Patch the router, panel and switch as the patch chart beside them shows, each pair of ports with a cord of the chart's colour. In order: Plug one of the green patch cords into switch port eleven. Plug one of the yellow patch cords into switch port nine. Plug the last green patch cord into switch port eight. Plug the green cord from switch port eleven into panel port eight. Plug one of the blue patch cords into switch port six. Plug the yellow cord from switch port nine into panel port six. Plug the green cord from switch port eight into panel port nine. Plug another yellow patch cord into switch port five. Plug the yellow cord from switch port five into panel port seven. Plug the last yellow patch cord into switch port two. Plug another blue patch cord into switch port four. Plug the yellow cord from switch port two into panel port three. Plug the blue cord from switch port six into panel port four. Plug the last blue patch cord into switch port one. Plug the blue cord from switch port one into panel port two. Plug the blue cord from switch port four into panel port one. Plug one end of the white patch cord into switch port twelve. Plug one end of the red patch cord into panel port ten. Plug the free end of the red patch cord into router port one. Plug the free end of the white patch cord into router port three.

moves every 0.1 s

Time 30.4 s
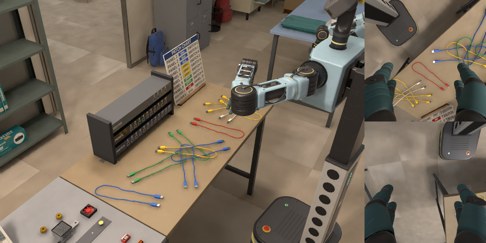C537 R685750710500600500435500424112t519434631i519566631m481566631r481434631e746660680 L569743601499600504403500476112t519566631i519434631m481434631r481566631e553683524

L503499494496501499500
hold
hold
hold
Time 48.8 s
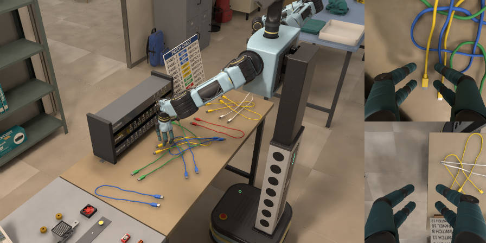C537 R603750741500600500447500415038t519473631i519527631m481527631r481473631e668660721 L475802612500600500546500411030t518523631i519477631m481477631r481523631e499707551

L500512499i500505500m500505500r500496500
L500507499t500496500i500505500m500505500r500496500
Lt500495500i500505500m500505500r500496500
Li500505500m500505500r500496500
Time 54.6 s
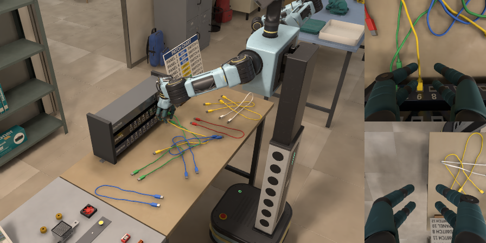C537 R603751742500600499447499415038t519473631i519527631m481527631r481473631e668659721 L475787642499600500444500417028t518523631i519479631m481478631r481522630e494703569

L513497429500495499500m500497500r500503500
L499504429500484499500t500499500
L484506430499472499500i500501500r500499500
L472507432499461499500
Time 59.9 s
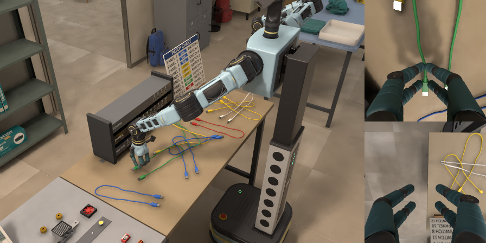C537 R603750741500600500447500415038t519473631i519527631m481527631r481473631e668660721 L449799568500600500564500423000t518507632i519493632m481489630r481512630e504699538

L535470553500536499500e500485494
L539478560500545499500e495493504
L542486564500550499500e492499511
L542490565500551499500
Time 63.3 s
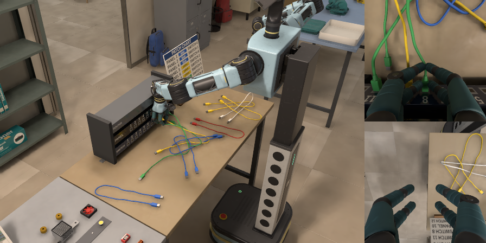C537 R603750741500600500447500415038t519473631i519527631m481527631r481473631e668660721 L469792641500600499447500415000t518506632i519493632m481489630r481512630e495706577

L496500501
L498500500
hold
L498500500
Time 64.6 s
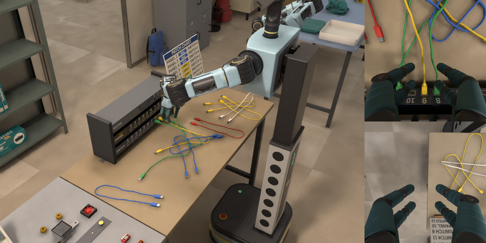C537 R603750741500600500447500415038t519473631i519527631m481527631r481473631e668659721 L484786643499600500443500418040t519529631i519472631m481473631r481527631e494703571

L572527507500513500500t500499500r500501500e505514511
L558535508500512499500i500501500
L542531507
L524520504500503499500
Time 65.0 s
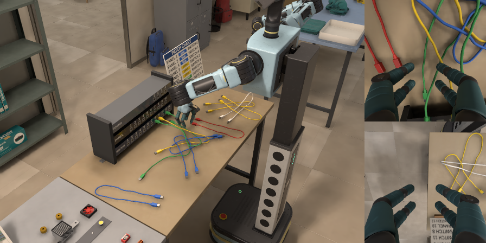C537 R603750742500600500447500415038t519473631i519527631m481527631r481473631e668660721 L503797646500600500434500425038t519527631i519473631m481473631r481527631e496709576

hold
hold
hold
L500500499
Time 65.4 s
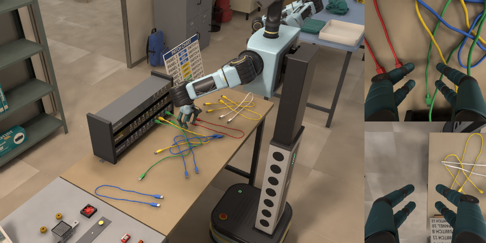C537 R603750741500600500447500415038t519473631i519527631m481527631r481473631e668660721 L505798646500600500433500425038t519527631i519473631m481473631r481527631e497710577

L499500499500501500500t500495500i500505500m500505500r500495500
L495502501500502500500
L491503503500503500500t500495500m500505500
L492503504500503500500t500495500i500505500m500505500r500496500
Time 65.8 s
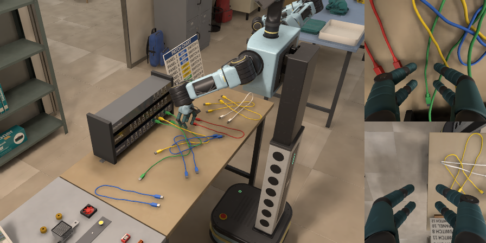C537 R603750741500600500447500415038t519473631i519527631m481527631r481473631e668660721 L502799647500600500432500427029t519522631i519477631m481477631r481523631e497710577

L496502502t500495500i500504500m500505500r500496500
L499506500i500504500r500496500
L500512499t500493498i500511497m500512497r500489497
L500516498t500499500i500501500m500501500r500498500
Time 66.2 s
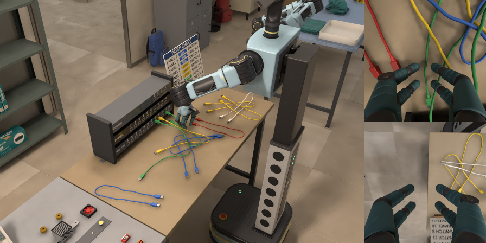C537 R603750741500600500447500415038t519473631i519527631m481527631r481473631e668660721 L502802647500600500431500428015t519516630i519484630m481485630r481516630e497711579

L500515498t500501500
L500511499
L500507499i500498501r500502501
hold
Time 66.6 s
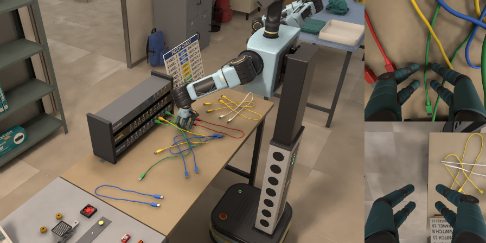C537 R603750741500600500447500415038t519473631i519527631m481527631r481473631e668660721 L502805647500600500431500428020t519518631i519482631m481482631r481518631e498713580

Lr500501501
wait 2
Lt500496500i500505500m500505500r500495500
hold
Lt500496500i500505500r500494500
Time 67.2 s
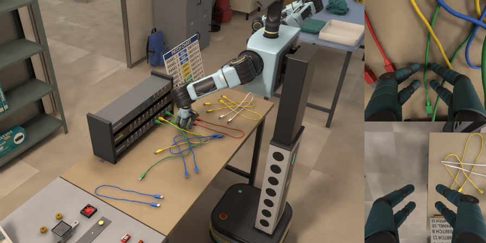C537 R603750741500600500447500415038t519473631i519527631m481527631r481473631e668660721 L502805647500600500431500428015t519516631i519485631m481485631r481516631e498714580

Lt500496500i500505500m500505500r500495500
Lt500496500i500505500m500505500r500495500
Lt500496500i500505500m500505500r500495500
Lt500496500i500505500m500505500r500494500
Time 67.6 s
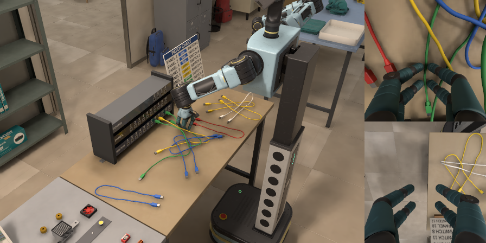C537 R603750741500600500447500415038t519473631i519527631m481527631r481473631e668660721 L502805647500600500431500428005t519511631i519490631m481490631r481511631e498714580

Lt500496500i500505500m500505500r500494500
Lt500496500i500505500m500505500r500494500
Lt500496500i500505500m500505500r500494499
Lt500495500i500506500m500506499r500493499
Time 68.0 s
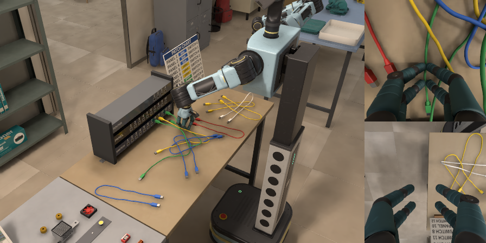C537 R603750741500600500447500415038t519473631i519527631m481527631r481473631e668660721 L502805647500600500431500428000t519508631i519494632m481493632r481508632e498713580

L501502500t500495500m500507499r500492499
Lt500494500i500506499
Lt500492496i500512494m500512494r500487494
Lt500479488i500531480m500531480r500469480
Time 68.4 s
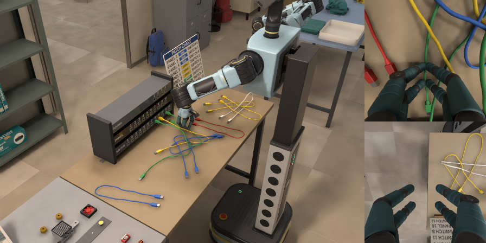C537 R603750741500600500447500415038t519473631i519527631m481527631r481473631e668660721 L502805647500600500431499428000t519507633i519494633m481493633r481508633e498713580

Lt500469478i500544463m500544463r500456463
Lt500467475i500546456m500546457r500452456
hold
Lr500453457
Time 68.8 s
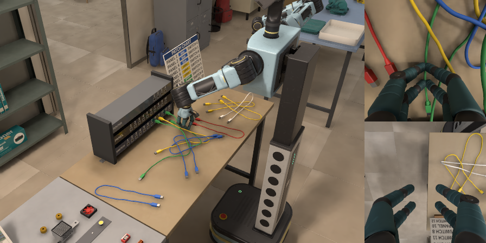C537 R603750741500600500447500415038t519473631i519527631m481527631r481473631e668660721 L502805647500600500431500428000t518504631i519495632m481496632r481506632e498713580

Lt500468477i500546457
L506501497
L514499493
L524499489501498500500
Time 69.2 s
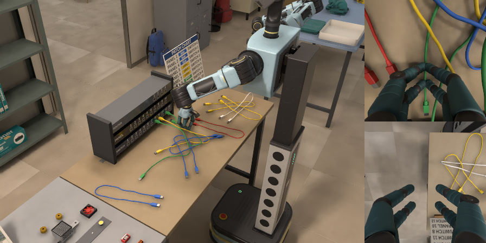C537 R603750742500600500447500415038t519473631i519527631m481527631r481473631e668660721 L503805647500600500431500428000t518504631i519495633m481496632r481506632e498714579

L531498486501493500500
L535498485500490500500
L535499485500488500500
L534500486500490500500
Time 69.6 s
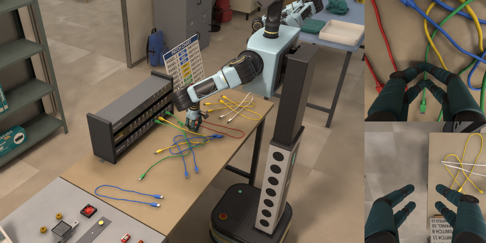C537 R603750741500600500447500415038t519473631i519527631m481527631r481473631e668660721 L514805642500600500438500421000t518504631i519495633m481496632r481506632e499715575

L530500487e502503494
L522500489
L512499493
L505500497
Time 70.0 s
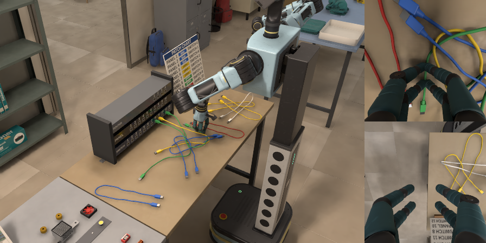C537 R603750741500600500447500415038t519473631i519527631m481527631r481473631e668660721 L523805639499600500443500418000t518504631i519495633m481496632r481506632e500716573

hold
L501500499500500499500
hold
hold
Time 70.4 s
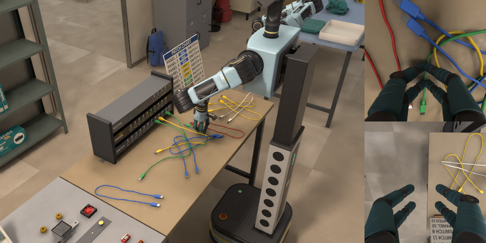C537 R603750741500600500447500415038t519473631i519527631m481527631r481473631e668660721 L523805639500600500443500418000t518504631i519495633m481496632r481506632e500716573

hold
hold
Lt500473481i500542463m500541464r500459464
Lt500491492i500521484m500520484r500479484
L500499499t500514499i500490497m500489497r500509497
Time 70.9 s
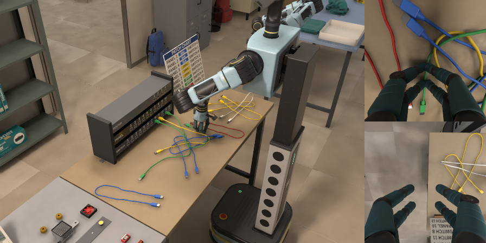C537 R603750741500600500447500415038t519473631i519527631m481527631r481473631e668660721 L523805639500600500443500418000t518506630i519496632m481495632r481506632e500716573

Lt500522501i500478499m500478499r500521499
Lt500523502m500475500r500525500
L500497499t500514501m500483501r500517501
L497489501t500505500i500492500
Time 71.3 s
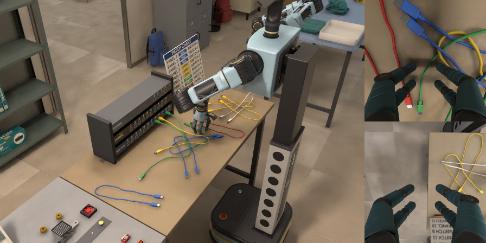C537 R603750741500600500447500415038t519473631i519527631m481527631r481473631e668660721 L523804639500600500443500418036t518528631i519475631m481473631r481527631e500716573

L492481504m500499500r500501500
L478481511
L464487518
L461494519
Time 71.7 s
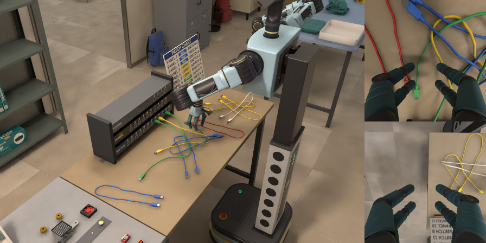C537 R603750741500600500447500415038t519473631i519527631m481527631r481473631e668660721 L515799643500600500443500418038t518528631i519473631m481473631r481527631e498713574

L468497516
L481498509
hold
hold
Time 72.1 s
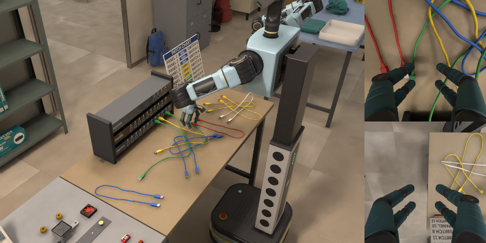C537 R603750741500600500447500415038t519473631i519527631m481527631r481473631e668660721 L508798647501600500443500418038t518528631i519473631m481473631r481527631e497712577

hold
hold
L513503499500504501500t500495500i500505500m500505500r500495500
L525505498500508501500
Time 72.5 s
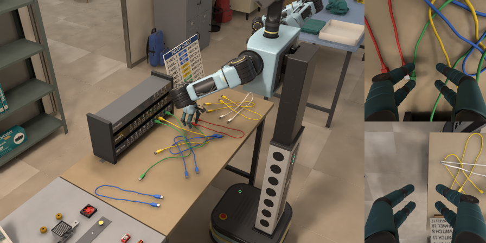C537 R603750741500600500447500415038t519473631i519527631m481527631r481473631e668660721 L510798647500600500441500420034t518526631i519475631m481475631r481525631e498712577

L531508497500510500500t500495500i500505500
L527509496500510500500t500495500i500505500m500505500r500495500
L518512496t500496499i500506499m500506499r500494499
L509514497t500486495i500521492m500521492r500479492
